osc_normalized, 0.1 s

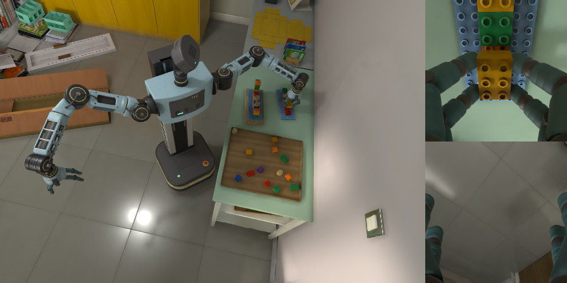R 215 -670 229, 0 0 -100, 0 100 0, 112, tips 19 -66 131, 19 66 131, -19 66 131, -19 -66 131. L 229 678 67, 0 0 -100, 46 89 0, 25, tips 18 19 130, 19 -22 131, -19 -22 131, -19 19 130. Base. Camera 844 -306 1358, -40 27 -88, 47 88 5

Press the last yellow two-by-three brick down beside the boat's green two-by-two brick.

[0.000, 0.000, 0.000, 0.000, 0.000, 0.000, -1.00, 0.000, 0.000, 0.000, 0.000, 0.000, 0.000, 0.000, 0.000, 0.000, 0.000, 0.000, 0.000, 0.001, 0.000, -0.013, 0.000, 0.000, 0.000, 0.82, 0.000, 0.000, 0.000, 0.000, 0.000, 0.000, 0.000, 0.000, 0.000, 0.000, 0.000, 0.000, 0.000, 0.000, 0.000]
